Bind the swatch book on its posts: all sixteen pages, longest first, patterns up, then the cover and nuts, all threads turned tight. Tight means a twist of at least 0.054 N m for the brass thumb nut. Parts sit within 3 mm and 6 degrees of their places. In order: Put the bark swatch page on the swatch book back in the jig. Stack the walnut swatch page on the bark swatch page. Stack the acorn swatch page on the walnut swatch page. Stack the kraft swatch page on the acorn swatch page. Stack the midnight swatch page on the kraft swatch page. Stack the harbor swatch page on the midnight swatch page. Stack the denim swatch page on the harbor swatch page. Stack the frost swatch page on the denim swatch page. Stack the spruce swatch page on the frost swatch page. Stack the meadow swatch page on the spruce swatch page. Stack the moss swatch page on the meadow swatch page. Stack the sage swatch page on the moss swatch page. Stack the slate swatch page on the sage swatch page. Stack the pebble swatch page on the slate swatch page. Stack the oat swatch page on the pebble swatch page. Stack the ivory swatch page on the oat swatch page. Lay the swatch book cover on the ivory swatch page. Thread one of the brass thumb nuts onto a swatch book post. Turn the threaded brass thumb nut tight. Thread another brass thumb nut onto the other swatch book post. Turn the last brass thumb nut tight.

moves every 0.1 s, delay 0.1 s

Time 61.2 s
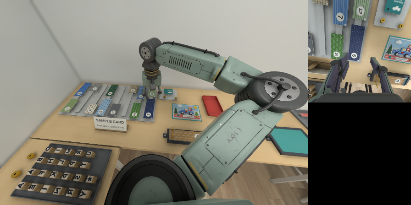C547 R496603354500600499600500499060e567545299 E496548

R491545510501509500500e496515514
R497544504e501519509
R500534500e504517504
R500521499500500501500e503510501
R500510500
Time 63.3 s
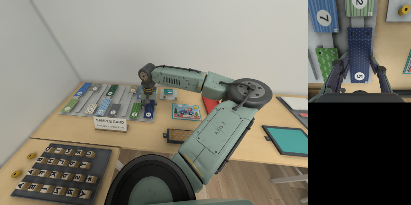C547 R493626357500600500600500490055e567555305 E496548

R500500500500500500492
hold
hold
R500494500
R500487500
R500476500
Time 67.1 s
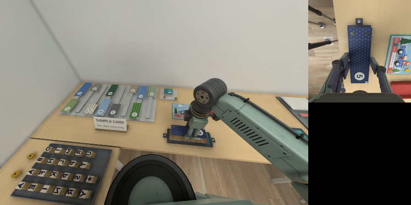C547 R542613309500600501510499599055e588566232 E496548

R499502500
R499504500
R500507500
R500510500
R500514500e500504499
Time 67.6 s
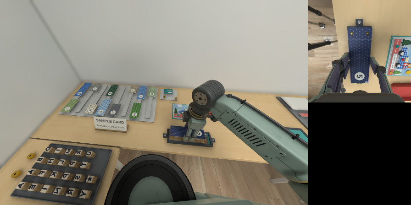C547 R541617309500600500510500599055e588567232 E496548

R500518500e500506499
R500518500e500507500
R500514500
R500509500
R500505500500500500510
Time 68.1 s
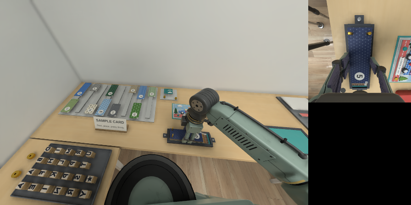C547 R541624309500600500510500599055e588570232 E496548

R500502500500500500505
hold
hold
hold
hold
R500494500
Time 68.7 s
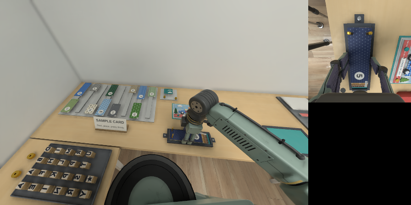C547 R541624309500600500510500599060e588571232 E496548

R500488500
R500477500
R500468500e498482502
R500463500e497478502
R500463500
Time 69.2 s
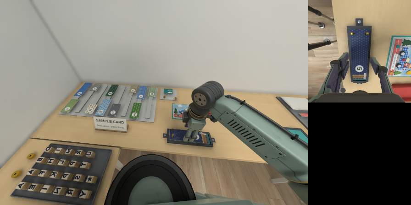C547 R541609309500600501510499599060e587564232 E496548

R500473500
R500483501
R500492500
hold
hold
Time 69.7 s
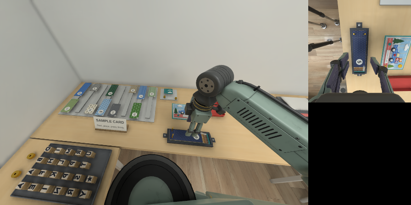C547 R541603309500600500510499599060e587560233 E496548

hold
B501499503
B505495513
B511490527
B518484542
B523480553
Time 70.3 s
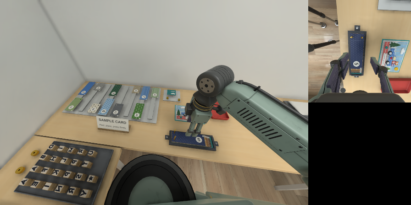C547 R541603309500600501510499599060e587560233 E496548

B527477563
B530476570
B532475573
B532474574
B531475571
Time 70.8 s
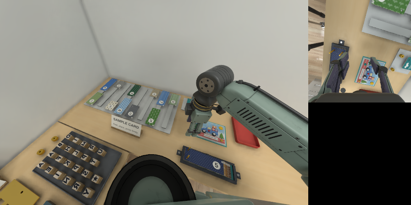C547 R541603309500600500510500599060e586560229 E496548

B529476567
B525479558
B520483548
B515488535
B509493521
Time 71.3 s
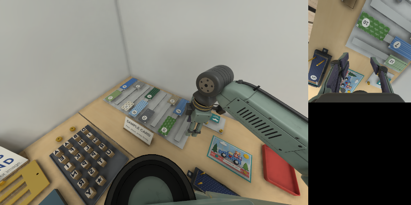C547 R541603309500600500510500599060e587560232 E496548

R500500500
hold
hold
hold
hold
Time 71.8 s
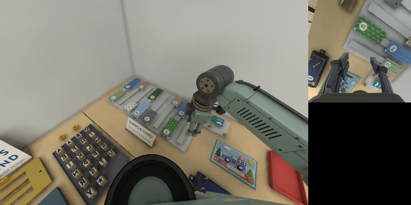C547 R541603309500600500510500599060e587560233 E496548

hold
E494501
E473504
E441508
E409513
E388516
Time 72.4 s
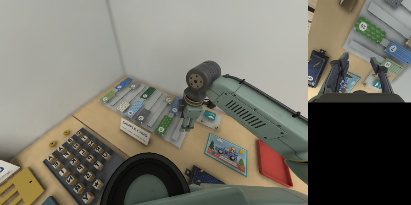C549 R522602317500600501486500599060e584559254 E482550

E386516
E404513
E438508
hold
hold
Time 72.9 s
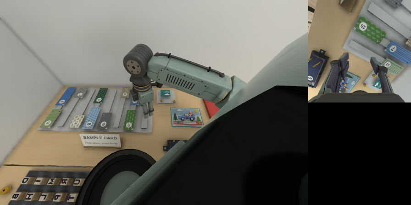C552 R488601319500600501449500586060e569559285 E460553

hold
hold
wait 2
R494501501500503500500
R487502503500506500500
R474504506500511500500
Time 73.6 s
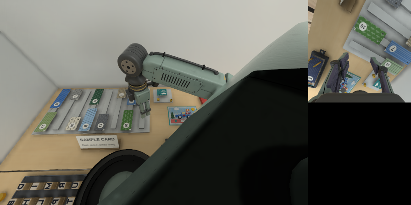C552 R485602319500600500451500587060e567557288 E459553

R462505509500517500500
R449507512500523500500e462473541
R438508514500527500500e451469546
R434509515500529500500e444480549
R432509515501530501500e440497550
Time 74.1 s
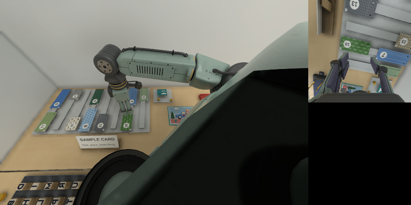C552 R461605325501600500486500599060e545545310 E459553

R433509515501530501500e439502543
R432509515501530501500e436510540
R433509515500530501500e435511533
R433510515500530501500e436504524
R432510515501530501500
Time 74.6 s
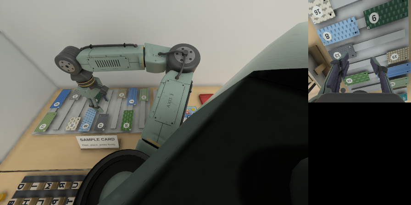C553 R426610333501600499539500592060e512548329 E459553

R432509515501530501500
R431510515501530501500e433504507
R433510515501530501500e434505502
R432509515501530501500e433508497
R432510516501530501500e432512492
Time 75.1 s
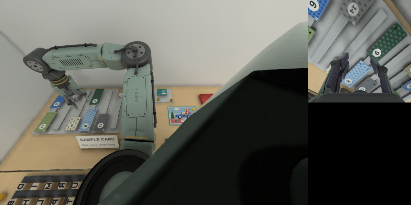C552 R391615340501600500581499559060e476551332 E459553

R432510516501530501500e430514486
R435509515501529501500e431515480
R443508513501526501500
R453508512501521501500
R468506509501514501500
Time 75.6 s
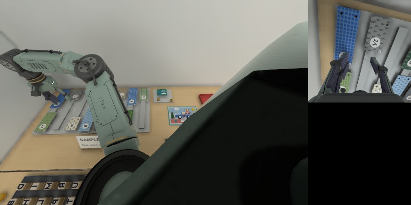C552 R359619347501600499599499514060e442559321 E459553

R480504505501509501500
R491502503501504501500
hold
hold
R501500500500500500500
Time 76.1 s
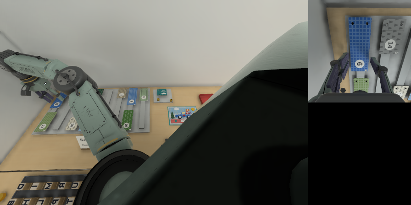C552 R351620349500600500600500502060e435561317 E459553

hold
R500502500
R500506500
R500508500
R500509500
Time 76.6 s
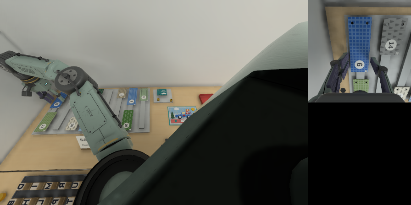C552 R351622349500600500600500502060e435562317 E459553

R500507500
R500505500
hold
hold
R500500500500500500488
hold
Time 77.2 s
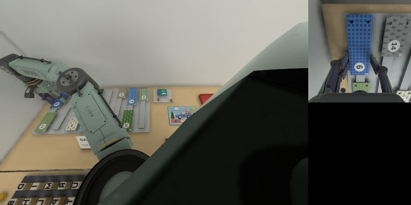C552 R351624349500600500600500502060e436563317 E459553

hold
hold
hold
R500500500500501500492
hold
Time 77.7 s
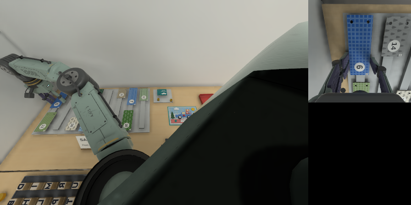C552 R351624349500600500600500502055e436563317 E459553

R500500500500500500500
hold
hold
R500495500
R500487500
R500474500e499484495
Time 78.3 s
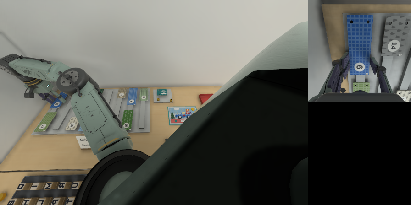C553 R351623349500600500600500502055e436562317 E459553

R501464500
R500458500
R500460499
R500470499
R500482500
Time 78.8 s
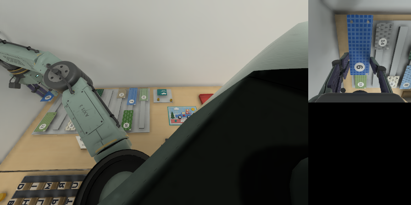C552 R351605349500600500600500502055e433554313 E459553

R500491500
R500497500
hold
hold
hold
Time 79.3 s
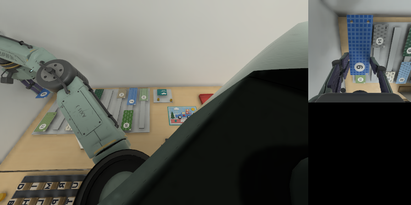C552 R351601349500600500600500502055e433553312 E459553

hold
B498502496
B493508486
B486517470
B479525455
B473532443
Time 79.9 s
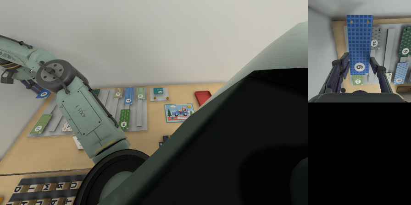C553 R351601349500600500600500502055e433553312 E459553

B469538434
B468540431
B468541429
B470538432
B473534438
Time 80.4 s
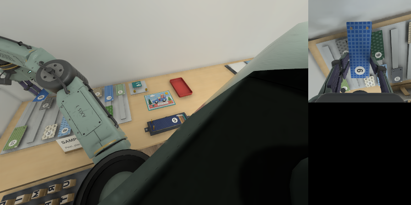C552 R350601347500600499600500505056e432553313 E459553

B477527450
B483520464
B491511479
hold
hold
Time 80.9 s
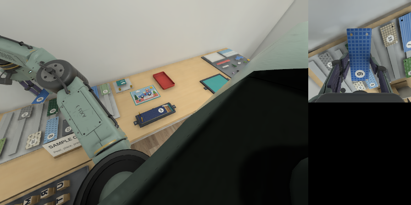C552 R351601347500600498600500504055e432553313 E459553

hold
hold
hold
R500501501500500500500 E507499
E530494
E562488
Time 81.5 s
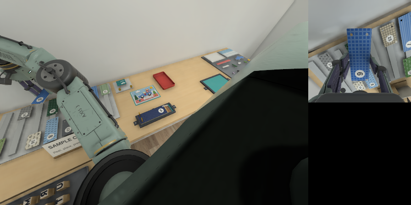C552 R353601348501600498600499503055e434553313 E460553

E590482
E601480
E592481
E562487
hold
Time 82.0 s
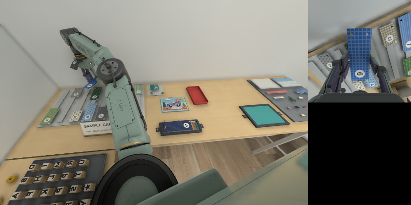C547 R416603399500600497592499460055e474555333 E485548

hold
hold
hold
hold
hold
R504500498500498500500
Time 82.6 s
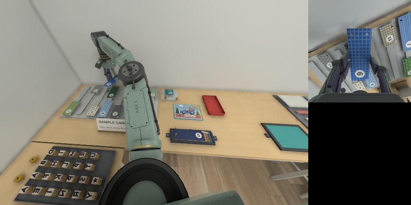C546 R429603405500600498588499453055e482555334 E489547

R511500493500495500500
R522499485500490500500
R532498477500486501500
R544498469499482501500e570486494
R552498464499478500500e573486487
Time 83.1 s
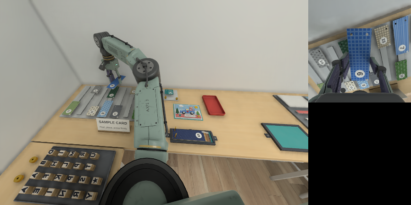C546 R442603396500600499596500471055e506550334 E489547

R555499461499476500500e571489481
R556499460499476500500e567492476
R556498460499476500500e563495472
R558498459499475499500e561498468
R557498459499475499500e557500464
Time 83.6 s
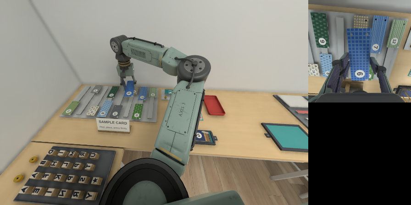C546 R467602378500600500600500510055e542546320 E489547

R556499461499476500500e554504461
R556498461499476500500e551506457
R558498460499475500500e549509453
R558498460499475500500e545512450
R556499461499475500500e540515448
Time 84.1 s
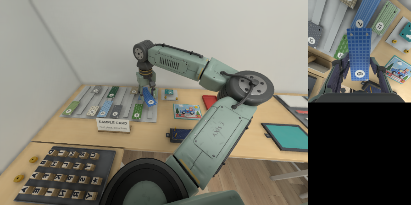C546 R497601357500600500586500551055e568550297 E489547

R558499460499475499500e538519443
R557498460499475499500e532516440
R557498460499476500500e525506433
R557499460499475500500e519503429
R557500461499475500500e512500428
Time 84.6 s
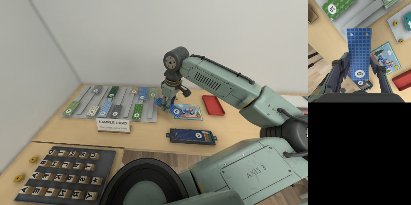C546 R526601336500600501556499583055e584556264 E489547

R556503461499476500500e505499428
R556507461499476500500e500502431
R553513462500477500500e498516439
R543520470500481500500
R531525479500487499500e500535473
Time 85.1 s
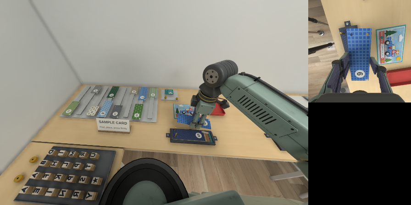C546 R554605317499600501517499599055e585562231 E489547

R518523489499493499500e502533488
R507516496499497499500e502524499
R501509499e502514502
Re501506501
hold
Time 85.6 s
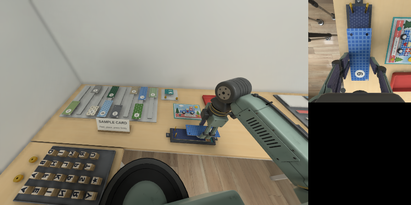C546 R560614312500600500507500600055e585574228 E489547

hold
hold
hold
R497498500e499491500
R494496501e499486499
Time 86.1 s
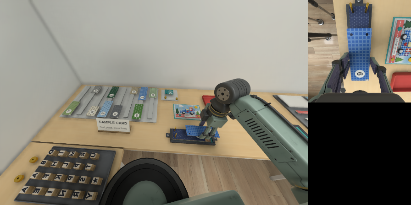C546 R560613312500600500507500600055e585572228 E489547

R490496501500501499500e499483501
R487498501500501498500e499484504
R484500500e499486507
R482501501499500499500
R482501501499500499500
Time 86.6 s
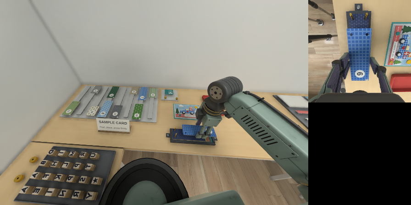C546 R554612313502600500509500600055e585565230 E489547

R482501501
R484501501
R488501501500501500500
R492501501
R495502500
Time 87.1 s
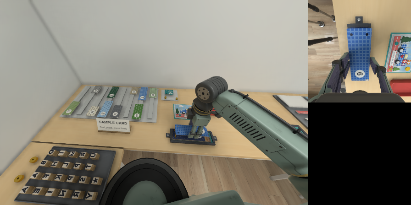C546 R546613313504600499509501600055e586564235 E489547

R498502500
R499503500
R500506500
R500510500e500503499
R500514500e500503499
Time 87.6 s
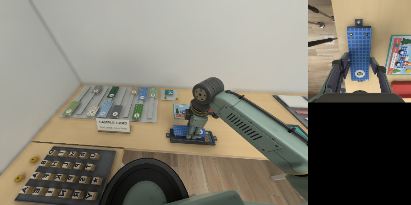C546 R545615313503600499509501600055e586565235 E489547

R500517500
R500517500
R500514500
R500509500
R500505500500500500510
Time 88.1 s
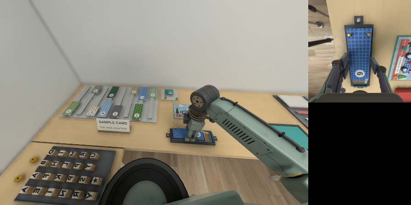C546 R545623313503600499509501600055e586568235 E489547

R500502500500500500505
hold
hold
hold
hold
R500494500
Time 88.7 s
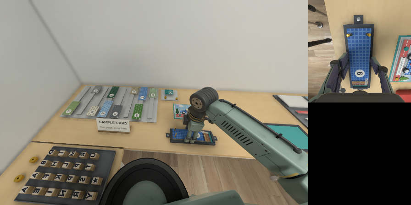C546 R545624313503600499509501600060e586569235 E489547

R500487500
R499476501
R497466504500502500500e498479505
R492460511500505500500e497472516
R486463519500510500500e497471527
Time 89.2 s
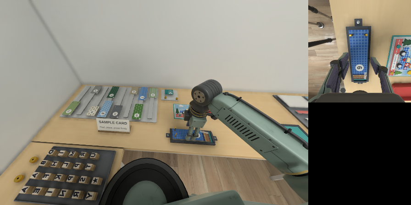C546 R544612314503600499511501599060e585560238 E489547

R477473530500515501500e496472540
R469483539500520501500e493471550
R463492547500525501500e488472560
R460497551501528500500e484479565
R460500552501528500500e484496567
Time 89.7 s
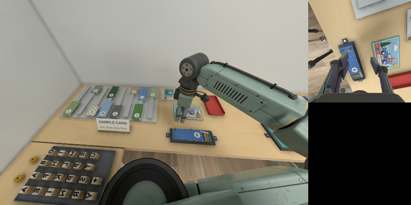C546 R530601333502600498544501590060e581546265 E489547

R459501553501528501500
R460501553502527501500e476500561
R460501553502527500500e472505560
R459504553502528500500
R459510553501528500500
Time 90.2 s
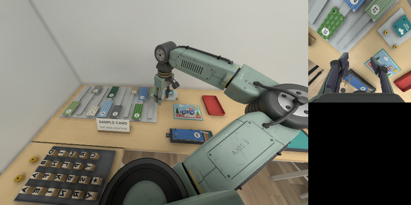C546 R509601360501600498581500558060e567547298 E489547

R460516551502527500500
R462523550502526500500e461507543
R466530547502525500500e462511538
R469534542502523500500e464516534
R473533536502519500500e468517528
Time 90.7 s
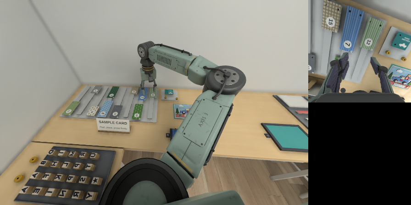C546 R489612386501600499599500514060e546552320 E489547

R479527529501515500500
R485519521501511500500
R491513512501507500500
R497507505
R500503502
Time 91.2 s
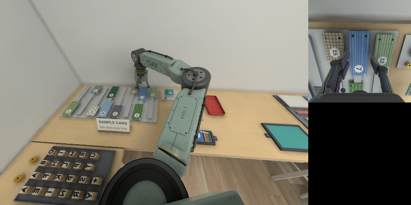C546 R480622397501600499600499493060e537557327 E489547

hold
hold
R501502500
R501505500
R501507500
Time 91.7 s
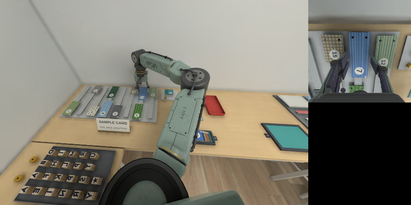C546 R480623397500600500600500493060e537558327 E489547

R500507500
R500506500
R500505500
R501504500
R500503500
